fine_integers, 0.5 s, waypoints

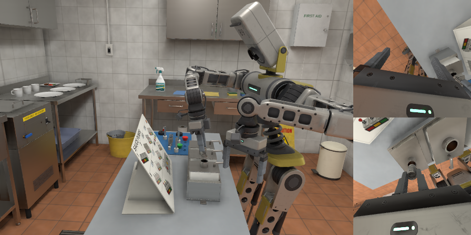R 365 126 206, -20 11 -97, -46 -89 0, 23. L 310 380 233, 1 0 -100, 55 -84 0, 110. Base. Camera 629 1033 607, -16 -94 -29, -99 16 2
36528,12582,20649,-29786,7249,3344,2284,30962,38002,23273,30096,8963,87,11000,0,0,0

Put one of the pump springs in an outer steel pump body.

36560,12536,20092,-29766,7239,3330,1802,30946,37976,23301,30088,8967,89,11000,-4,0,0
